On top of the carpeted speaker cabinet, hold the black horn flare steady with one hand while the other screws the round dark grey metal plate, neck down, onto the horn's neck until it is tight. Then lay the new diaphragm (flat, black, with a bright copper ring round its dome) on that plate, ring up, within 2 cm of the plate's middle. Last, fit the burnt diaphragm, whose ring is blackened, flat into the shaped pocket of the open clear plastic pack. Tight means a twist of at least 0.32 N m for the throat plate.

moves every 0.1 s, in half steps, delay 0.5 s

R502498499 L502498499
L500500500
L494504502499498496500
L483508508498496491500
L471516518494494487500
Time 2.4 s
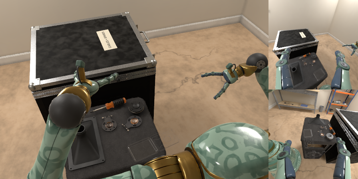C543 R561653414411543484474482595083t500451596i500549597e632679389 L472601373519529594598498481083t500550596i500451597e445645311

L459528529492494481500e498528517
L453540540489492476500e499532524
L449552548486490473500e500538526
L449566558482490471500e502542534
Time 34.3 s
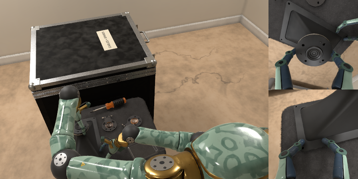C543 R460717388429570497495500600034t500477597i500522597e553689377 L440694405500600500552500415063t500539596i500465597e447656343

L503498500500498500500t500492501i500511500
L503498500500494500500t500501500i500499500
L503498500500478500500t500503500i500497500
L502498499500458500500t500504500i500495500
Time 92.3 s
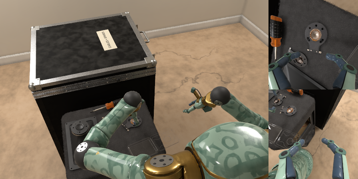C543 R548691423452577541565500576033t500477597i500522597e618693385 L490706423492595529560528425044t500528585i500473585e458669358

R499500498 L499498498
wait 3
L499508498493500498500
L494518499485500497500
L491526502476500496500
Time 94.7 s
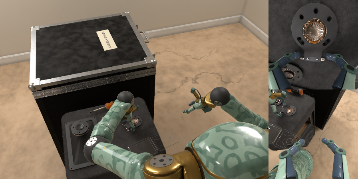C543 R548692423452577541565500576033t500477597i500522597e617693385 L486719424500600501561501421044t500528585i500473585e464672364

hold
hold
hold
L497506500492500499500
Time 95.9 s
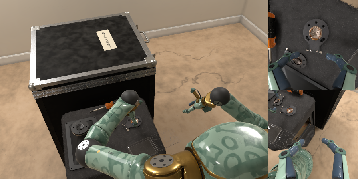C543 R548692423452577541565500576033t500477597i500522597e617693385 L488709424495598519560519422045t500528585i500472585e460669360

L500524497
L500516497
hold
hold
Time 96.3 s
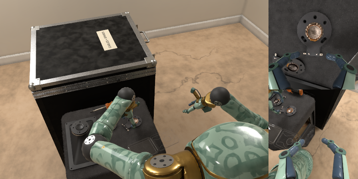C543 R548692423452577541565500576033t500477597i500522597e617693385 L486716424500600501560501420045t500528585i500472585e464671365

Lt500494500i500505500
hold
hold
Li500505500
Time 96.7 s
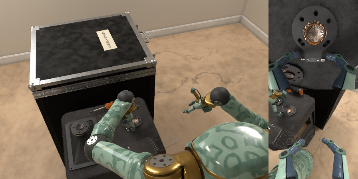C543 R548692423452577541565500576033t500477597i500522597e617693385 L486720424500600500560500420045t500528585i500472585e465672365

Lt500499500i500505500
Lt500499500i500505500
Lt500504500i500505500
Lt500504500i500505500
Lt500499499i500503499
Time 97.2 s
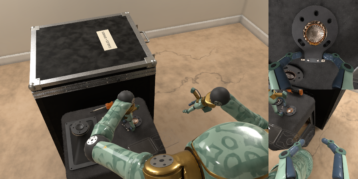C543 R548692423452577541565500576033t500477597i500522597e617693385 L486720424500600500560500420036t500523585i500476585e465672365

Lt500493498i500507497
Lt500490497i500510495
L499500498
Lt500493498i500509496
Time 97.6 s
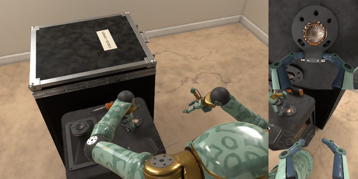C543 R548692423452577541565500576033t500477597i500522597e617693385 L486720424500600500560500420031t500522585i500480585e465672365

Li500510496
Lt500492498
hold
L502500499
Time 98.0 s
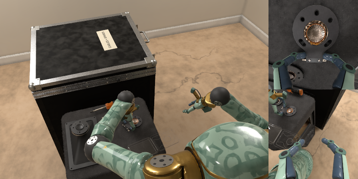C543 R548692423452577541565500576033t500477597i500522597e617693385 L486720424500600500560500420028t500522584i500483584e465672365

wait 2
L499492498
L499484498
L502474499
L500466497
L496452495500496500500
L492438493500492500500
L483424488500490500500
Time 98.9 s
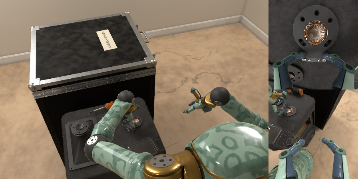C543 R548692423452577541565500576033t500477597i500522597e617693385 L486720424500600500560500420028t500522585i500483584e465672365

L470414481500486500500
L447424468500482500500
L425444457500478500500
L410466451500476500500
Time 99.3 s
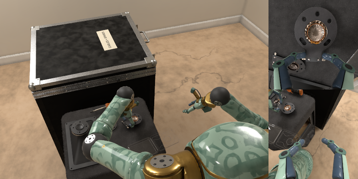C543 R548692423452577541565500576033t500477597i500522597e617693385 L486713424500600500561500421028t500521585i500483585e463669365

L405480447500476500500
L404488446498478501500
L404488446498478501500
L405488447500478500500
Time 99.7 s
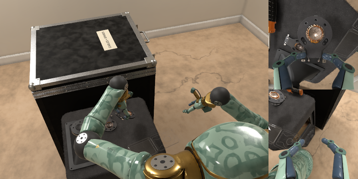C543 R548692423452577541565500576033t500477597i500522597e617693385 L479697420500600500569500427028t500521585i500483585e457662361

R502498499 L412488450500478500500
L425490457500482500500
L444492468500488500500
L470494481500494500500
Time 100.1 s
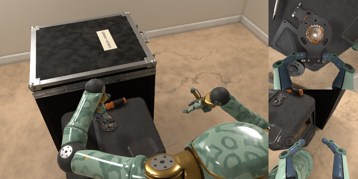C543 R548692423452577541565500576033t500477597i500522597e617693385 L456691408500600499581500442028t500521585i500483585e448657345

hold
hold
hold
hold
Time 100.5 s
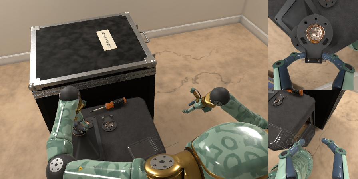C543 R548691423452577541565500576033t500477597i500522597e617693385 L440690399500600499588500453028t500521585i500483585e446654337

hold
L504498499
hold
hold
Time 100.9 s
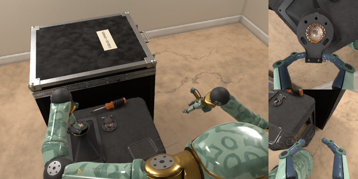C543 R548692423452577541565500576033t500477597i500522597e617693385 L436689397500600499590499456028t500521585i500483585e445653335

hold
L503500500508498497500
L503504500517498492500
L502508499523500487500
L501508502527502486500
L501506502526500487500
